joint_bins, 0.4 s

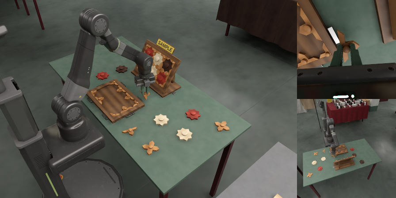R joints -5 37 95 0 48 -66, 521 -24 64, 0 0 -100, 95 -32 0, 16. Torso joints 433. Base. Camera -176 -945 1061, 46 58 -67, 79 -62 0

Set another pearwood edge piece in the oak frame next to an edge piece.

110 95 176 128 113 128 1 128 128 128 128
